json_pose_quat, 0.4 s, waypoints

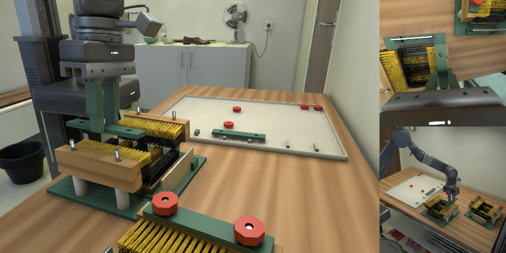R 441 -477 151, -1 -12 -99, -8 -99 13, 23. Base. Camera 693 -799 301, -30 88 -38, 95 32 -1
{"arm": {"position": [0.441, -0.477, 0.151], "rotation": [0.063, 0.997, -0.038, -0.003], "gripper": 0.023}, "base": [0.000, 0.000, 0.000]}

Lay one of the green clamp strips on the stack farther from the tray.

{"arm": {"position": [0.426, -0.491, 0.143], "rotation": [0.069, 0.997, -0.041, -0.003], "gripper": 0.013}, "base": [0.000, 0.001, 0.001]}
